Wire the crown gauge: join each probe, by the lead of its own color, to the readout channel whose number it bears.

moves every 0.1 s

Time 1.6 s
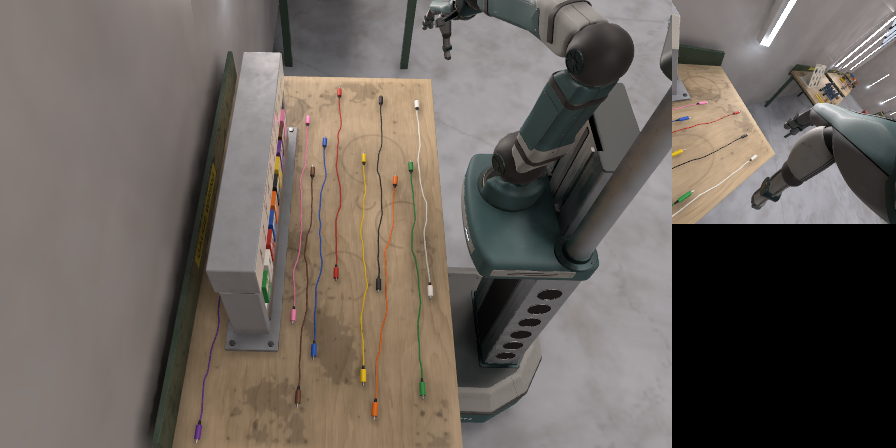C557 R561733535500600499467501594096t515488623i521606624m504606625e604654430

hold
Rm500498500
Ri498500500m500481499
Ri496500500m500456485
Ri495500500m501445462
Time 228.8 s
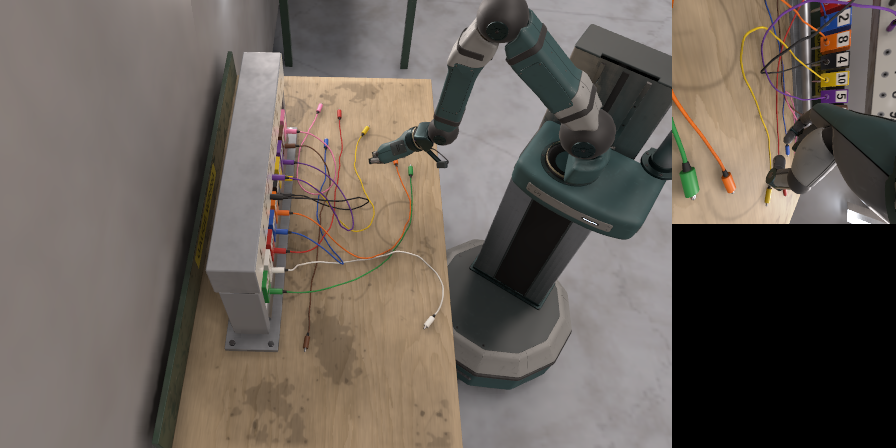C557 R535815512488581557405507471013t517527606i517567608m506544574e580680488

R519518526497512504500
R515514520498509503500
R510509514499507503500
R507506509500504502500
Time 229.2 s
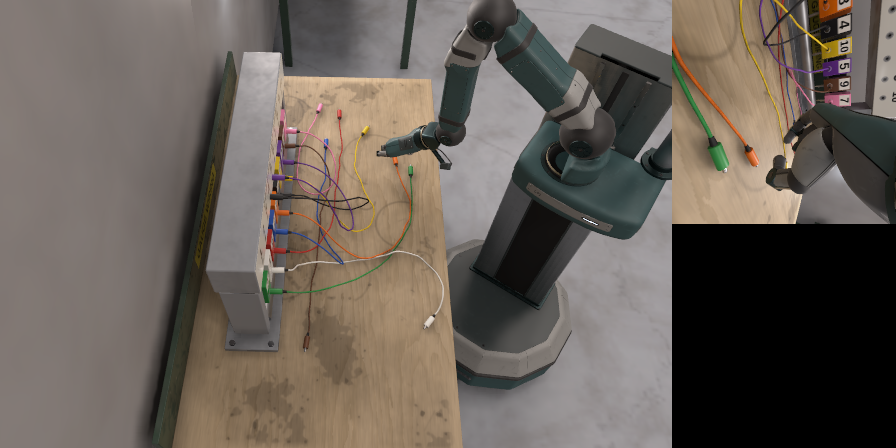C557 R542821520492583556401501485013t517527606i517567608m506544574e578687496

R505504506500503501500
hold
hold
hold
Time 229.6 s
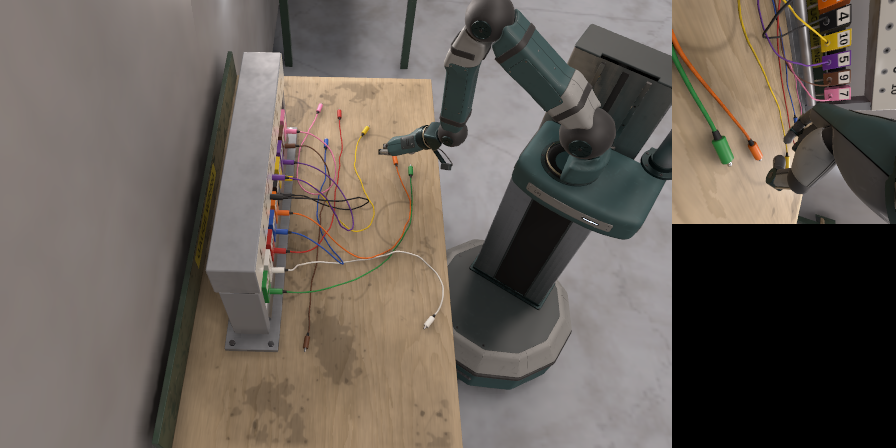C557 R543822522493583555401500487013t517527606i517567608m506544574e578688498

R501511501500501500500
R502522502499501500500
R501525501
R500522500t500504500i501495500
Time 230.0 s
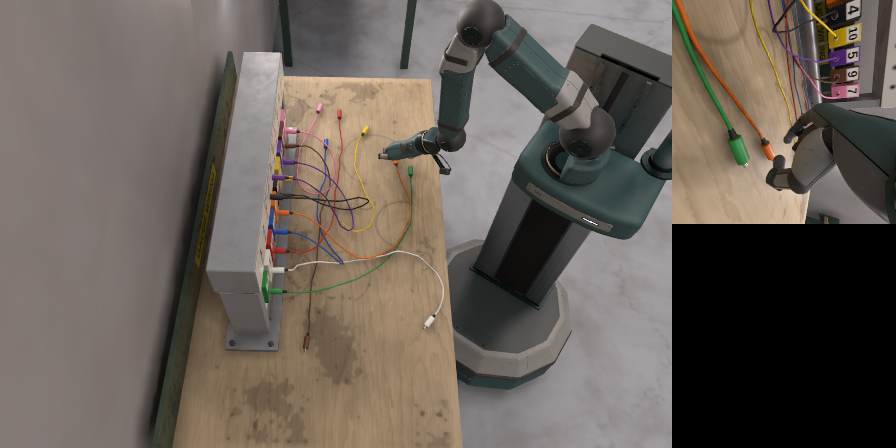C557 R543829522493583555401500488013t517527606i517567608m506544574e574695500

R501517500500500500500
R500512500t500504500i501495500
R500506500i500495500
R500503500t500502500i500495500
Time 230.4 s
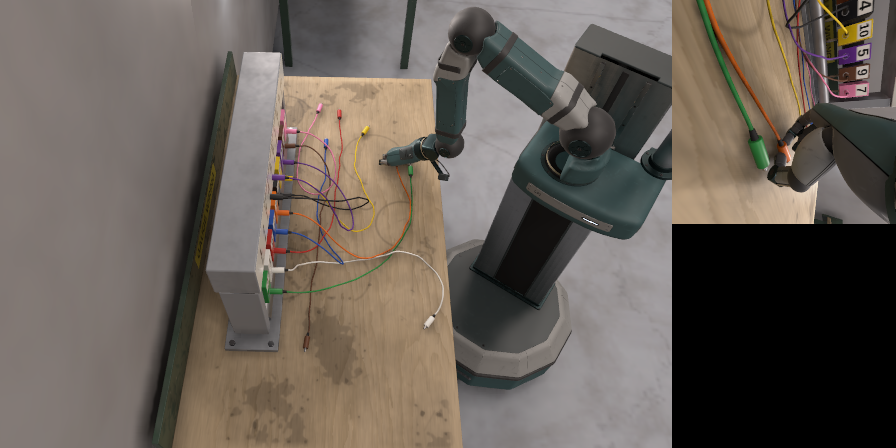C557 R543834522493583555401500488006t518531606i518561608m506544574e571700502

Rt500502500i500495500
R501502500t500503500i501495500
Rt500500499i500499499
R501503500t501502498i501497498m500500498
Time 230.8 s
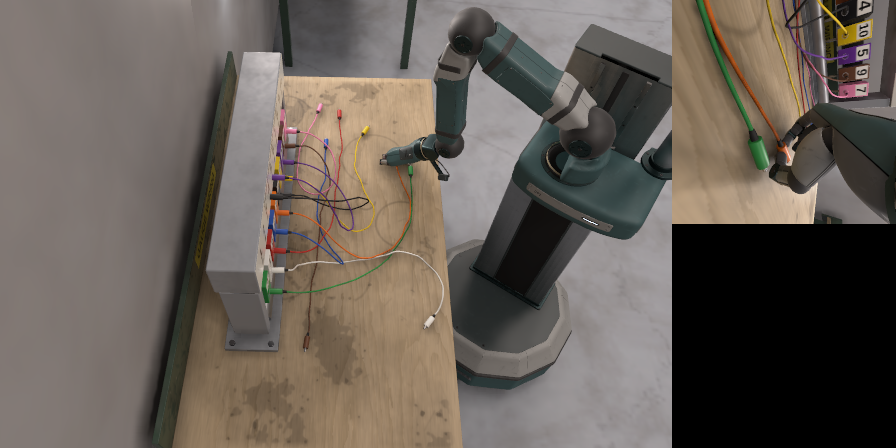C557 R543834522493583555401500489003t517533607i518558608m507544574e571700502

Rt501505497i501495497m500500497
Rm500500497
R501502499i501494498m500500497
Rm500500497
Rt500506498i501492497m500500497
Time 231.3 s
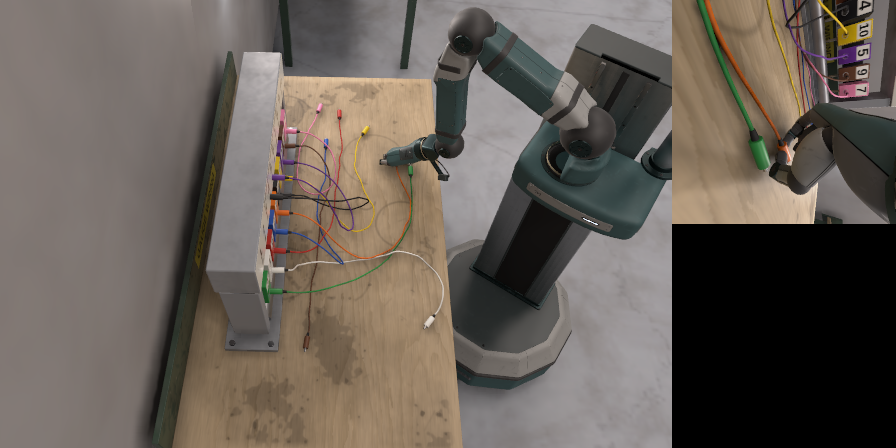C557 R543835522493583555401499489003t518534606i518559607m507544569e571701502

R501498500t501509496i502489495m500500497
R501494500m500500497
R500488500i502490495m500500497
R500484500501498499500t500506498i501493497m500500497
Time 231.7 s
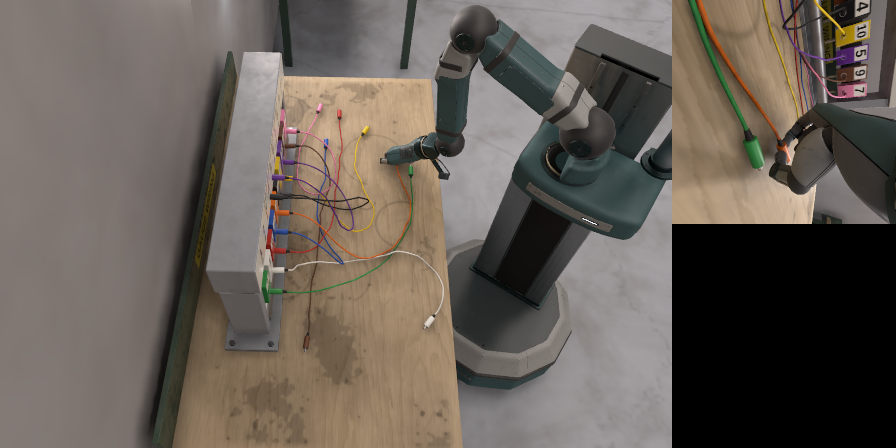C557 R543833522493583555401500488002t518534606i518558608m507544566e572698501

R497479498503495496500t500504498i501494497
R493475496504492494500m500501498
R489471492506488493500
R485469490507486492500
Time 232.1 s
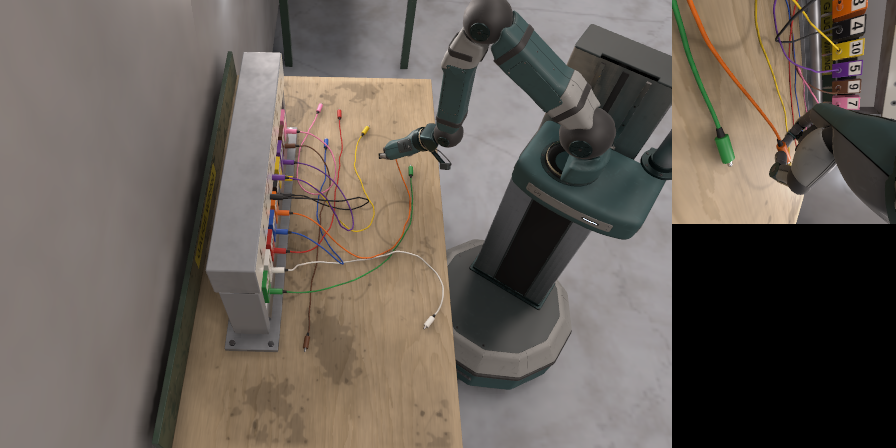C557 R541822520493580559403508477003t518534606i518558608m507545563e577687496

R482468489507485491500
R480469488507484491500
R480470487507484492500
R479471487507484493500t500505498
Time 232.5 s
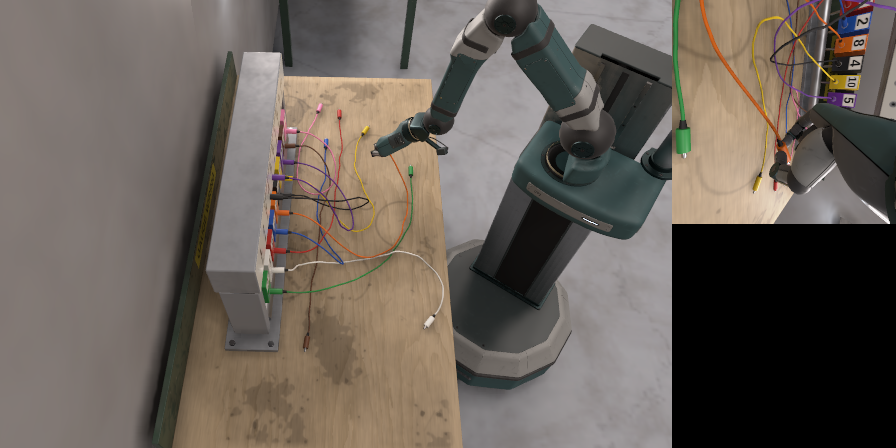C557 R533809516488575565413523457003t518534606i518558608m507545563e585675487

R479472486507484493500t500504498
R479472486507484493500t500506497i501493496
R478472486507484493500t501507497i502492496
R478472486507484493500t501508496i502491495
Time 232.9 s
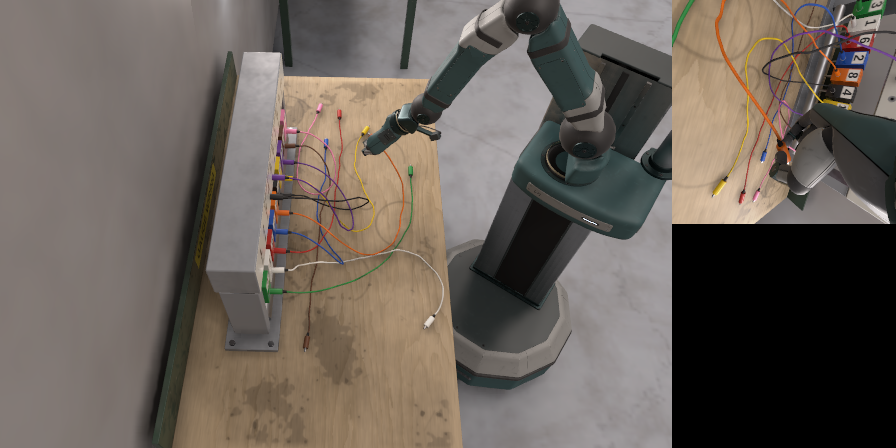C557 R525798511481570569426535443003t518534606i518558608m507545563e591669480

R477473486507484493500t501509495i502490494
R476473486507484493500t501510495i502489493
R474473486507484493500t501511495i502488493
R473474486507484494500
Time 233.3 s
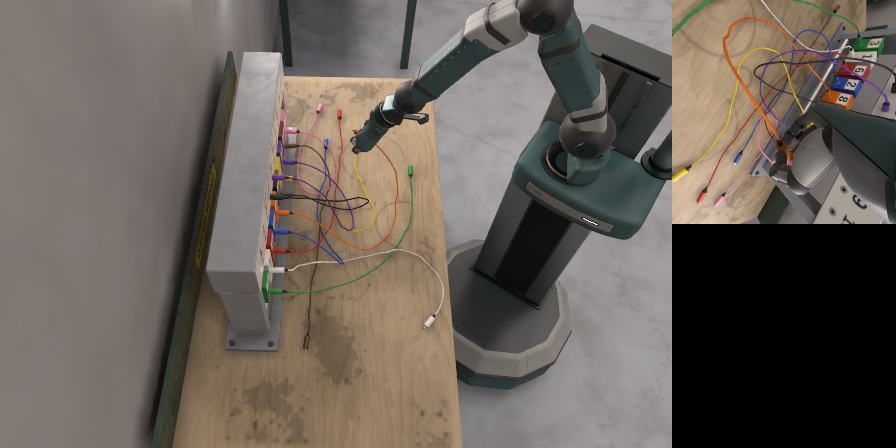C557 R513784505469565570448550431003t518534606i520558608m507545563e595665475

R471476488507484494500
R468477489507484494500
R465479490507484494500
R462482492507484494500
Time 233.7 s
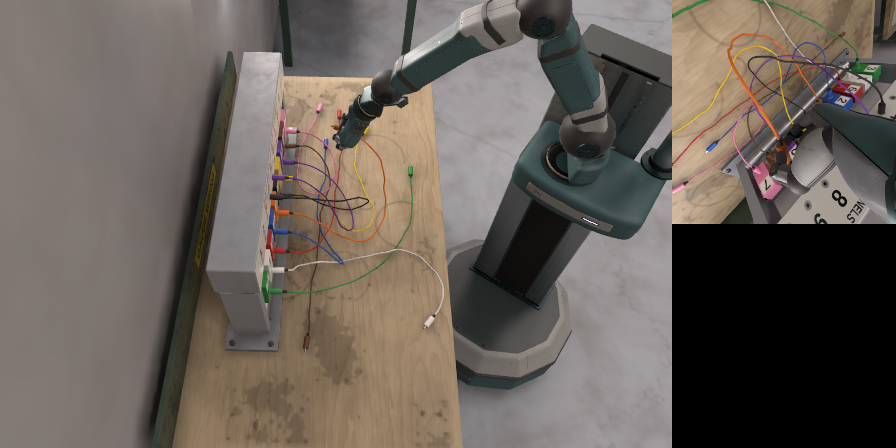C557 R499774500458561568470561427003t518534606i518558608m507545563e593666473

R458486495507484494500
R456490498507484494500
R461494500506487495500
R469497501504490497500
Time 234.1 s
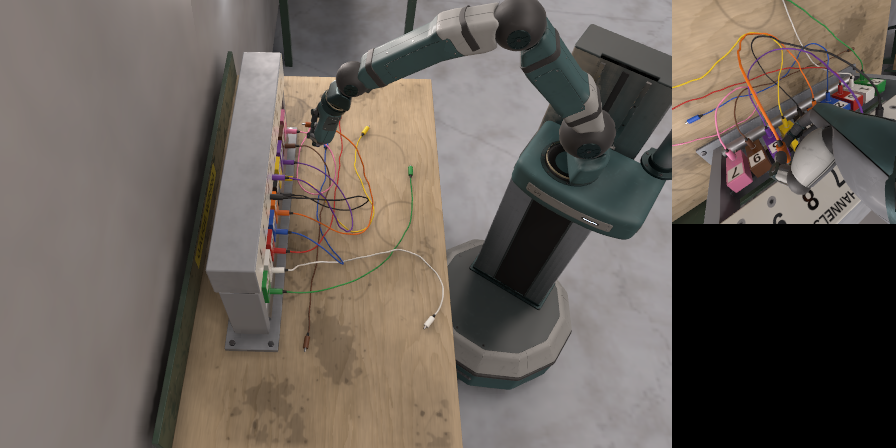C557 R481770499449559563493570429003t518534606i518558608m507545563e583674473

R478498501502495499500
R485499501
R492500500t501509495i502490494
Rt500505497i501493496
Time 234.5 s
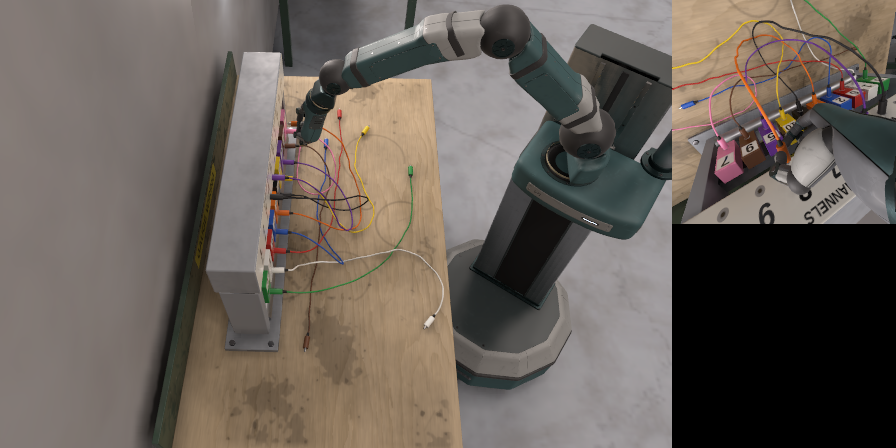C557 R474769499447558562497571430003t518534606i518558608m507545563e578678473

Rt500504498i501494497
hold
hold
hold
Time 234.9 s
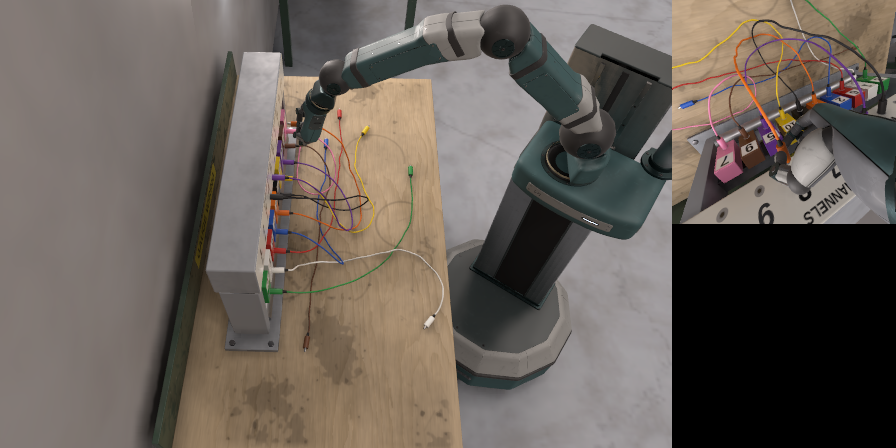C557 R474769499447558562496571430003t518533606i518558608m507545563e578678473

hold
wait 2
R497501500499500496500
R493501500499500493500
R490501500499500495500
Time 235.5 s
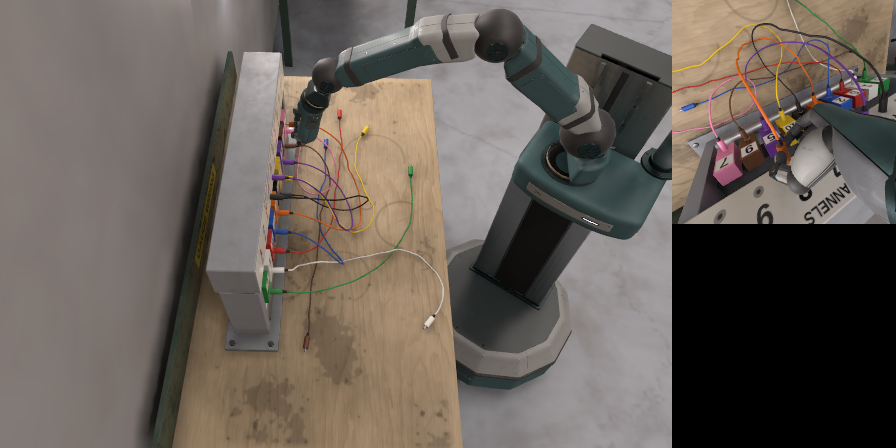C557 R472770499451562561501570429003t518533606i518558608m507545563e576680474

R489500500
R492499500
R493500500
R495500500
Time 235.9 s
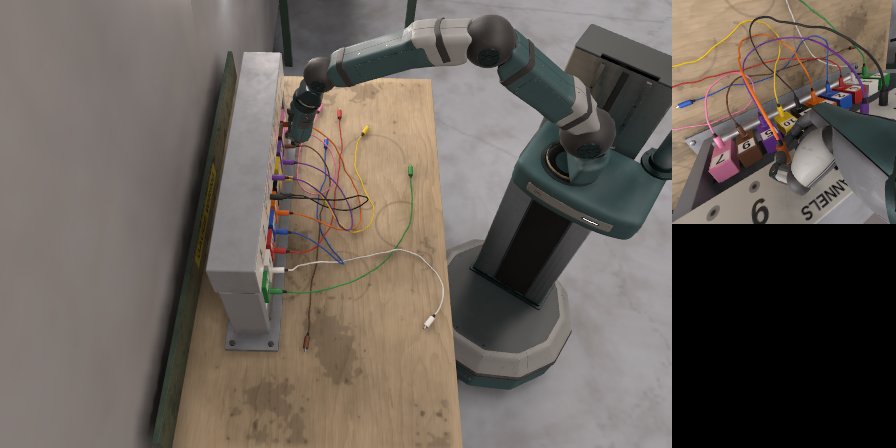C557 R469770499451562561501570429003t518533606i518558608m507545563e573684474

R496500500
R497499500
R497500500
R497500500t500505498i502493496
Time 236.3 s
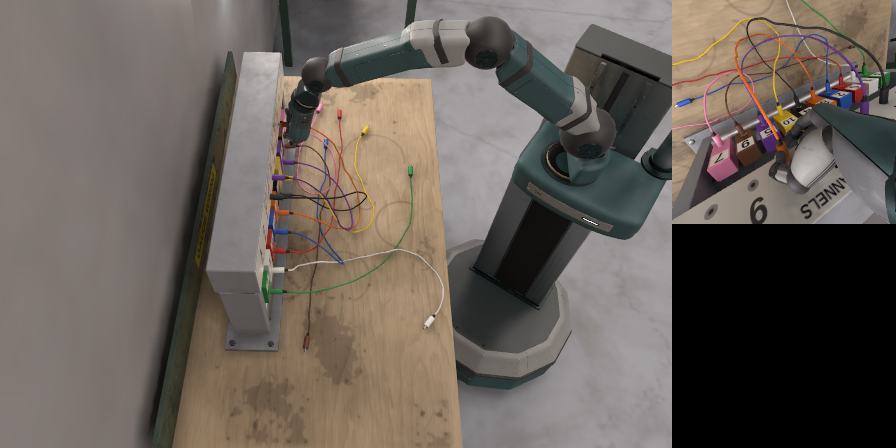C557 R468770499451562561501570429003t518533606i518558608m507545563e572685474

Rt500507497i502492495
Rt500508496i502491494
Rt499509496i501490494
R498500501t500513494i502487492
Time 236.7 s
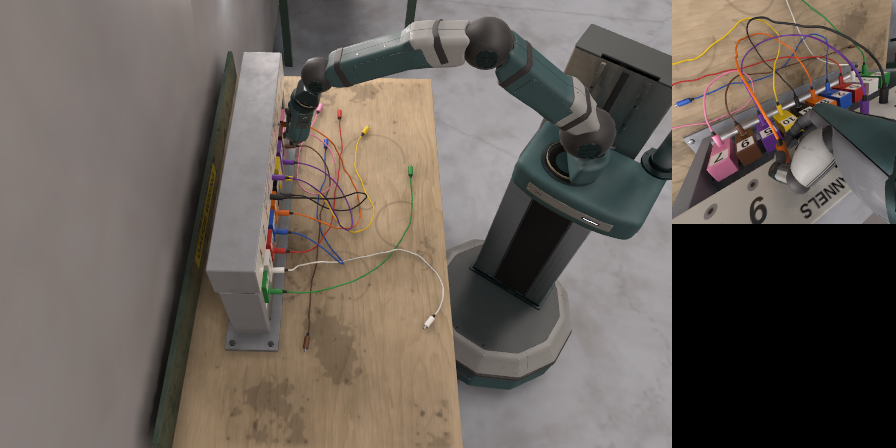C557 R468770499451562561501570429003t519533606i518558608m507545563e572685474

R496498501500499499500t501520488i504481486m500500501
R493496502500499498500t502523486i505478484
R491497502t502524485i505477483
R491497502m500500499
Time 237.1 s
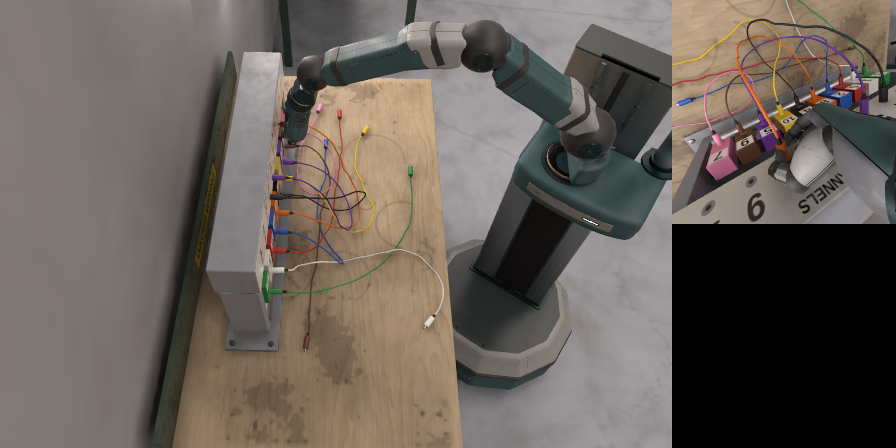C557 R467770499452564560503570429002t520534606i519558608m507545564e570687474

R491497502
R491497502t500522486
R492497502
R493498501t501522485
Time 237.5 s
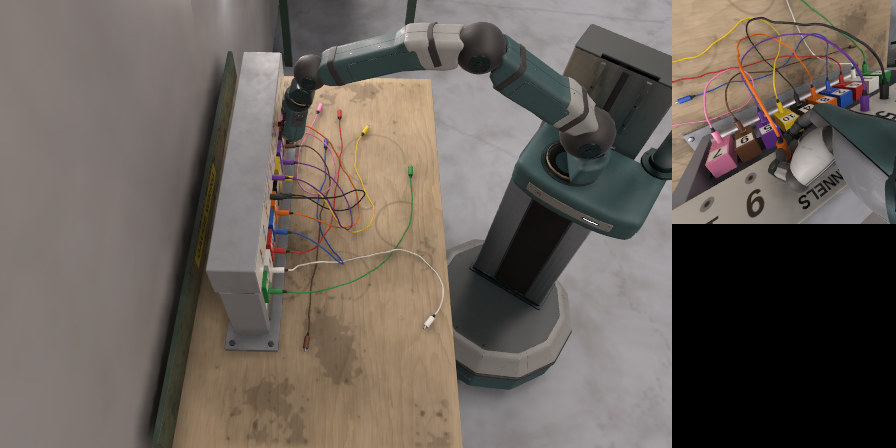C557 R465770500452564560504570429001t520536605i519558609m507545563e569688474

R494497500
hold
R493496500
hold
hold
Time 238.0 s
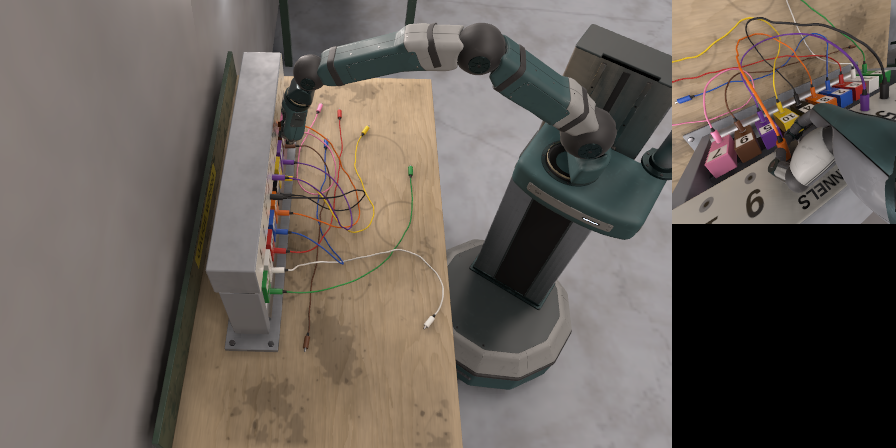C557 R465770500452564560504570429000t521536605i519559609m507545563e569689474

R498498500
R503499500500500500500
R503499500
R503499500
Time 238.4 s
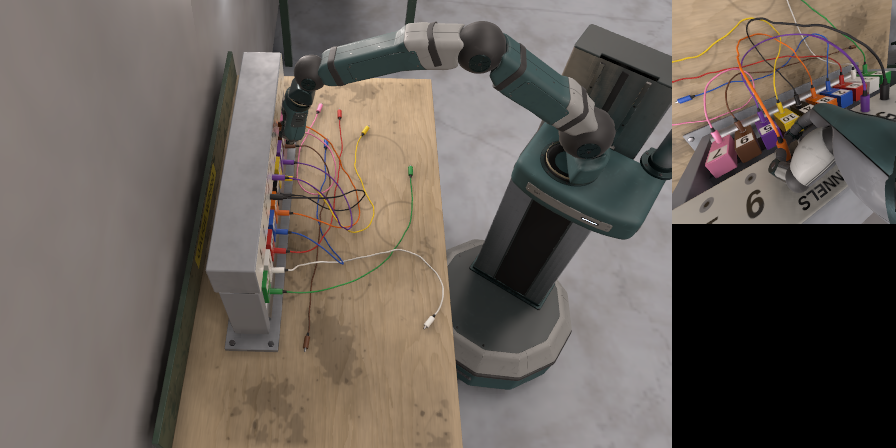C557 R465770500452564560504570429000t520536606i519558609m507545562e570688474

hold
hold
hold
R501499500t500512493i502487492
Rt500499500i500499500
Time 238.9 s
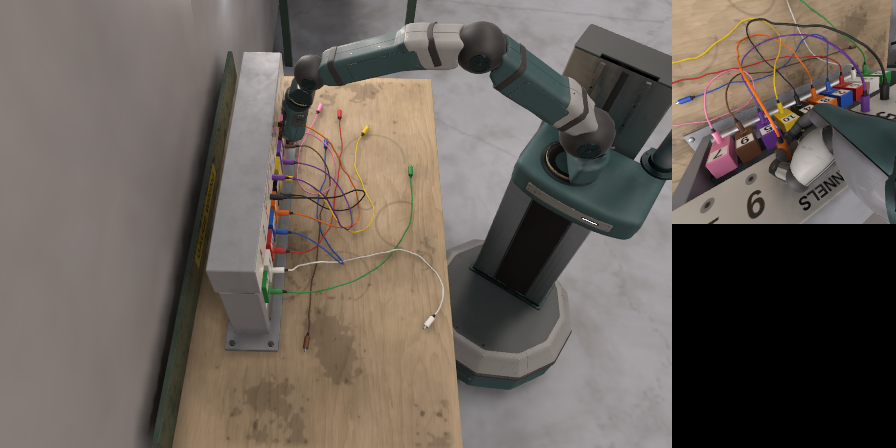C557 R466770500452564560504570429001t520536606i518559609m507545562e570688474

Rt500498500i500502500
R500499499t500496500i500504500
Rt499491501i499508498m500499503
R501499499t498491502i499508498m500499507
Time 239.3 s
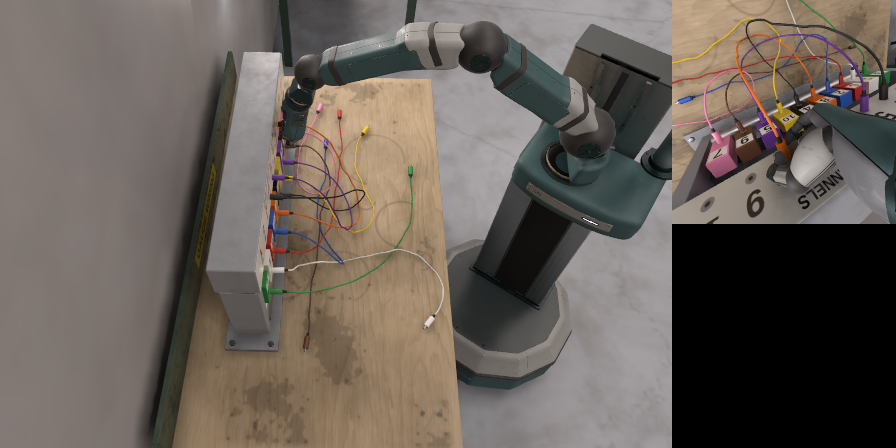C557 R466769500452564560504570429011t519529606i518565608m507544564e570688474

R503497497t498496500i499504499m500498507
R505494494500499500500m500499507
R508490490i500499500m500500505
R513486487500500501500i500499500
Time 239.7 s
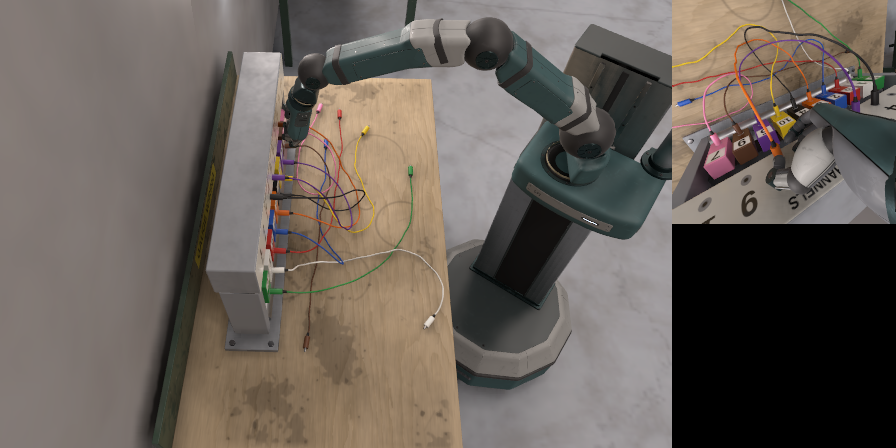C557 R468767497451564560504570429013t518527606i517567608m507543572e572685473

R523481487498504504500
R533477490497508507500m500500501
R540479496496512508500
R543485502495513508500
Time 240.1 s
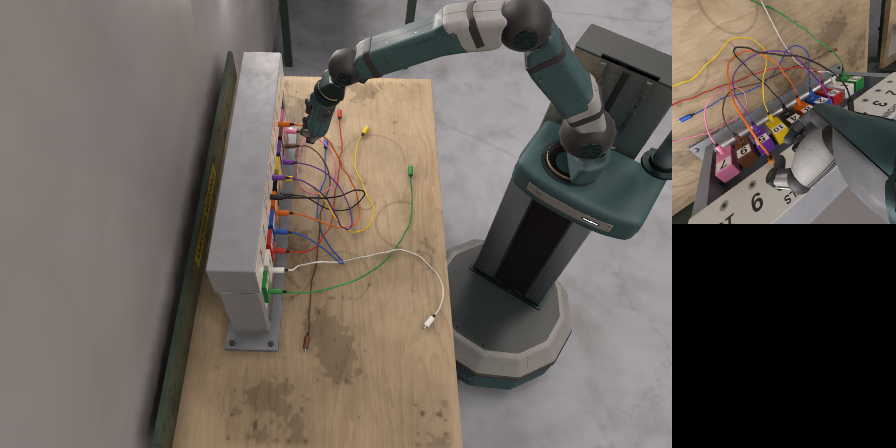C557 R483758494453562563488566426013t518527606i517567608m507543574e586671471

R545492505495514507500
R545495504495513507500
R539497501495511506500
R531499499496508505500
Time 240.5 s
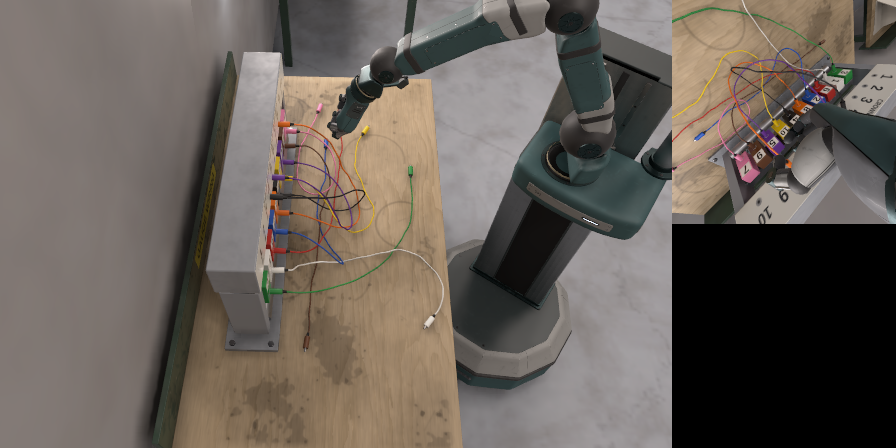C557 R500756495458561567468559426013t518527606i517567608m507543574e602661470

R517500499498505503500
hold
hold
hold
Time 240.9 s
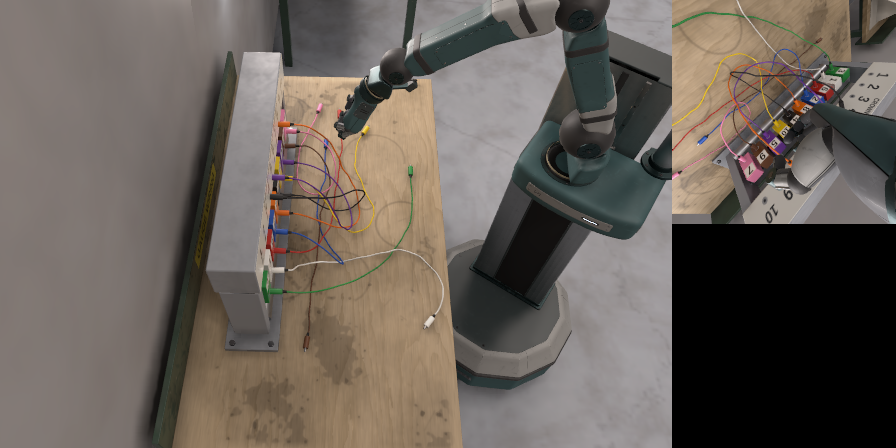C557 R503756495458562567465557426013t518527606i517567608m507543574e606659469

B501500500
R501500500 B508500497
B522500492
B538500488
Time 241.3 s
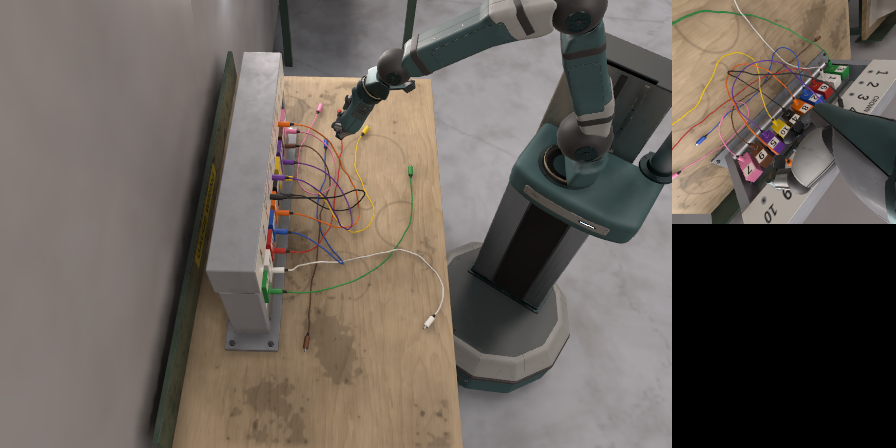C557 R502755494459562567464557426013t518527606i517567608m507543574e604659466

B550499485
B556499481
B557499481
B552499483
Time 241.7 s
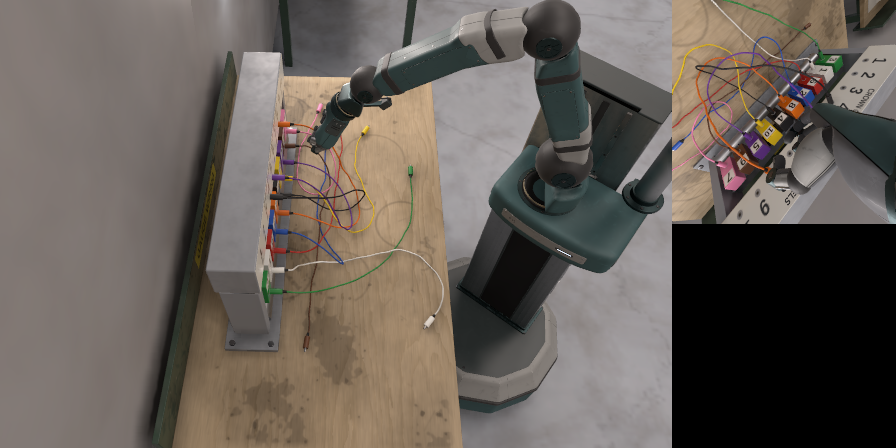C557 R487756482463562570460557428013t518527606i517567608m507543574e590659451

B543500485
B530500490
B515500495
hold
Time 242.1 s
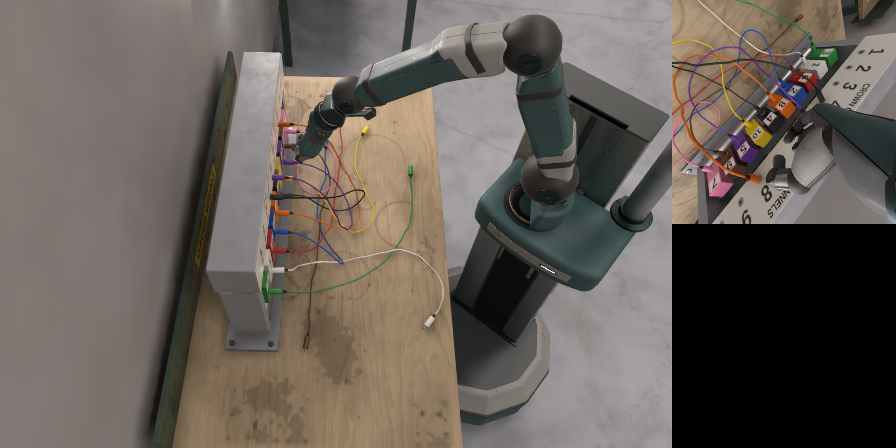C557 R480756477465562571458557429013t518527606i517567608m507543574e581659442

hold
R500500500500500500500
hold
hold
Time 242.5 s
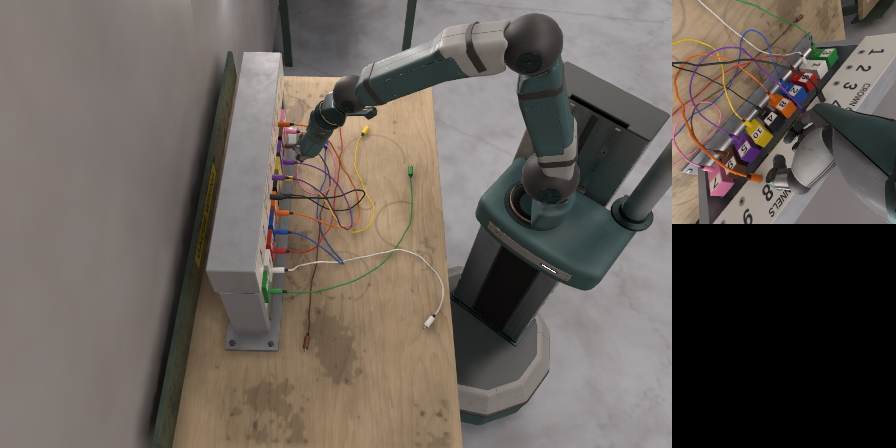C557 R480756477465562571458557429013t518527606i517567608m507543574e581659442

hold
hold
hold
R503499509499504501500t500499500
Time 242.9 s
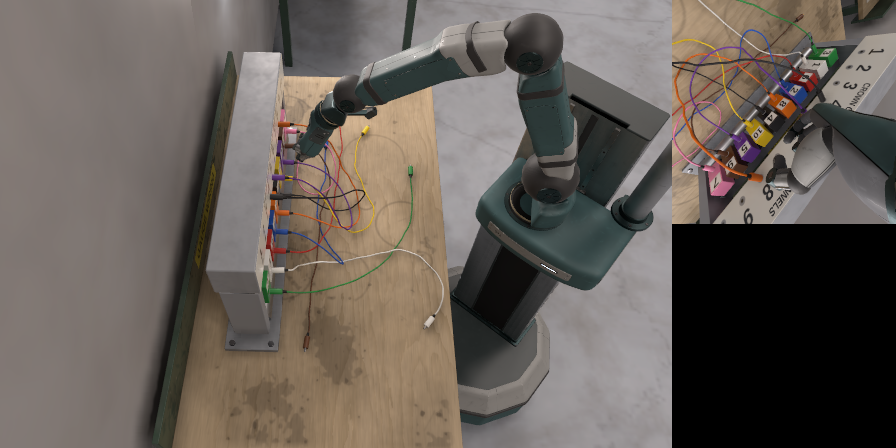C557 R480756478465562571458557430013t518527606i517567608m507543574e581659442

R508498519498508502500
R512498530497512503500
R514500538496515503500
R514504542496517504500
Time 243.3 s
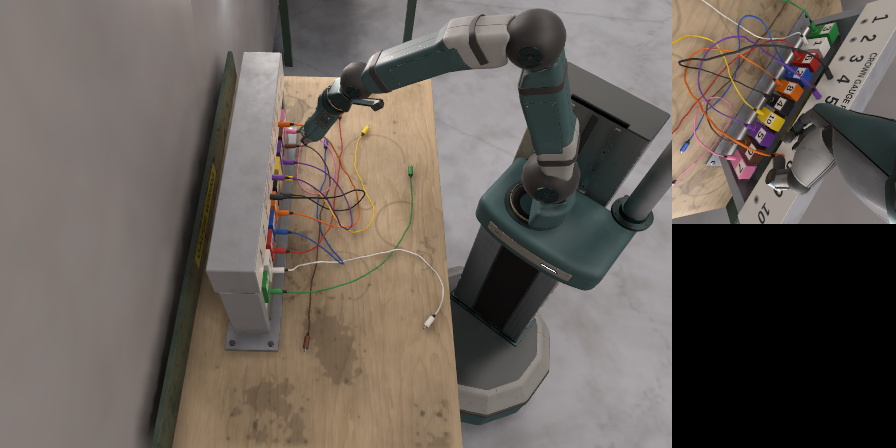C557 R485755489475563573445553435013t518527606i517567608m507543574e582659445

R514508543496518505500
R514512543496517505500
R512515544496517505500
R510519544496517505500
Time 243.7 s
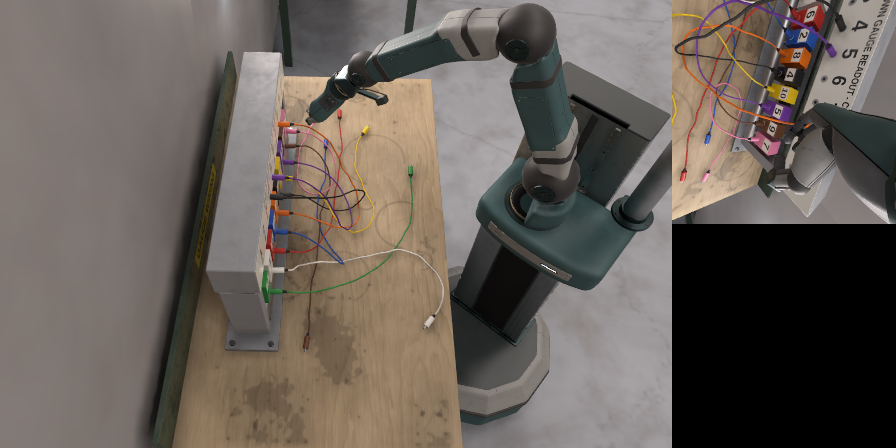C557 R491761509491567573424543451014t518527606i517567608m507543574e580661451

R509523544496517505500
R507526544496517506500
R505528545497516507500
R503531544497516507500
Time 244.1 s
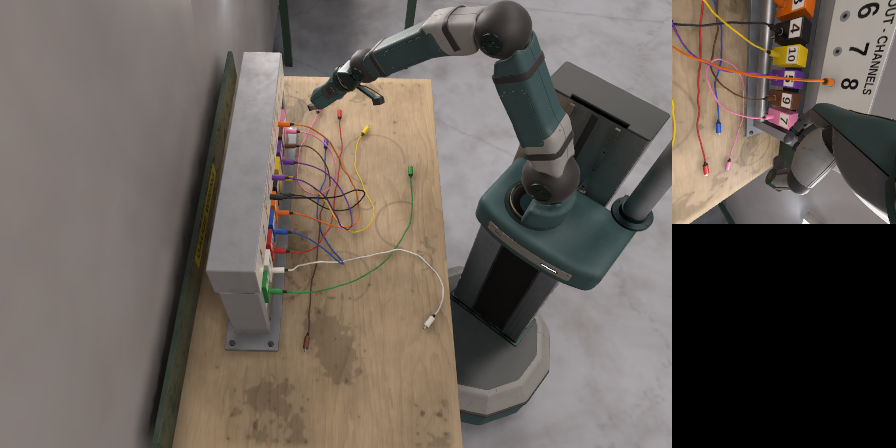C557 R494773527502571570411533469014t518527606i517567608m507543574e573667461

R501533542496515507500
R498534541496514507500
R497535540497514507500
R495536538497513507500
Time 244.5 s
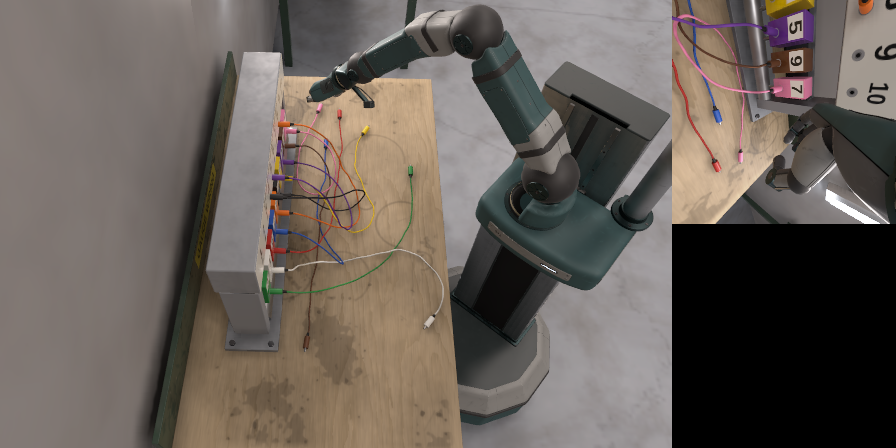C557 R494788544510576564403523487014t518527606i517567608m507543574e566678473

R493536537497512508500
R492537536497512508500
R491538536497512508500
R490539535497511508500
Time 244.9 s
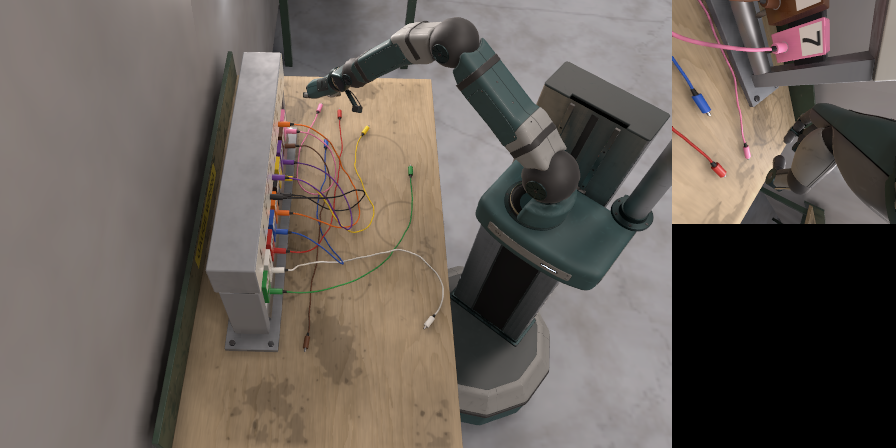C557 R490804560512581558401512504014t518527606i517567608m507543574e559694485

R489538533497510508500
R489535529497509507500
R491529524498508506500
R493522517499505505500
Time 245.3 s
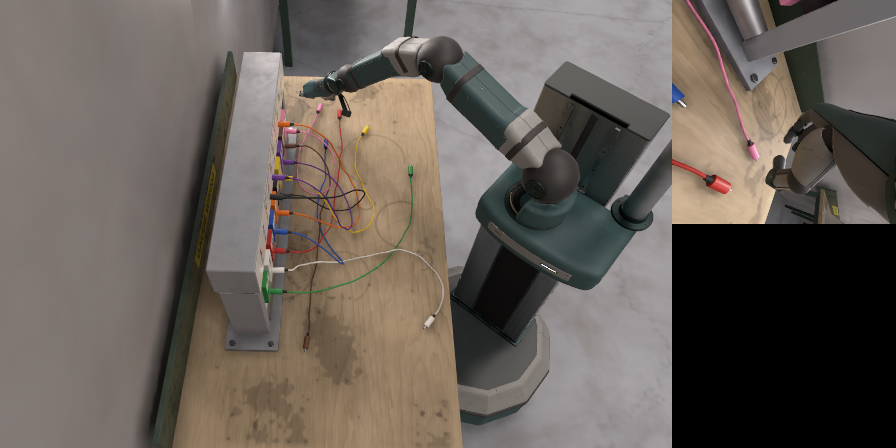C557 R487818571512584553402503517014t518527606i517567608m507543574e556712493

R494515511500504504500
R496510507500502503500
R498506505500502502500
R499503502
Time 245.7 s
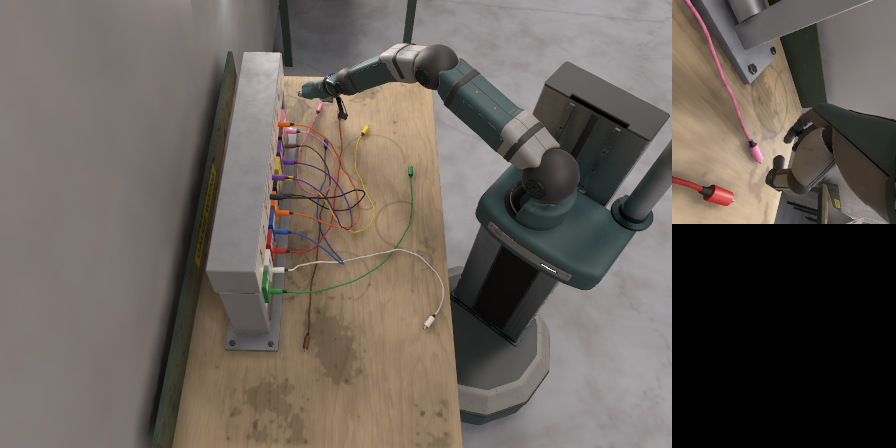C557 R485822574511585552402500521014t518527606i517567608m507543574e555719495

R499501501500500500500
hold
hold
R501511500
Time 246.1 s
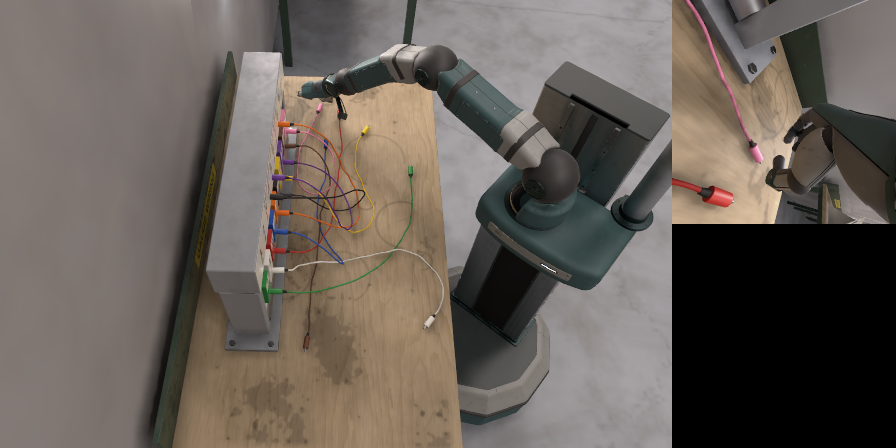C557 R485823575511585552402500521014t518527606i517567608m507543574e555719495

R502521500499501500500
R501525500
R501523500t500505500i501495500
R500517500
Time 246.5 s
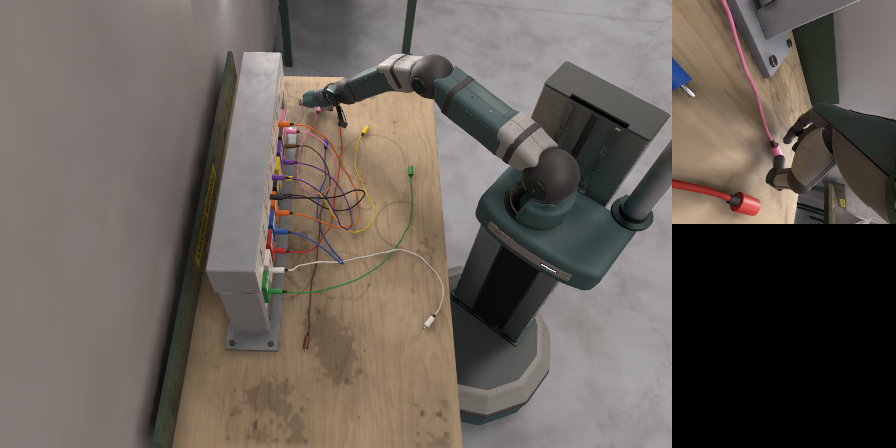C557 R486833575512585551402500522010t518529606i518564608m507543574e554727496

R500511500i501495500
R500506500i500495500
R500503499t500501500i500495500
Rt500502500i500495500
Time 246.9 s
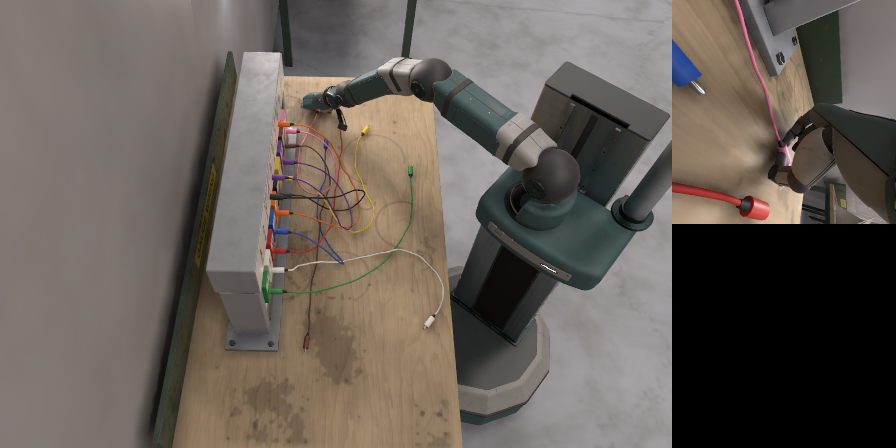C557 R486835575511585551402500521004t518532606i518559608m507543574e554730496

R500503499t500503500i501495500
Rt500500499i500499499
Rt501502498i501497498m500500499
Rt501505497i501495497m500500497
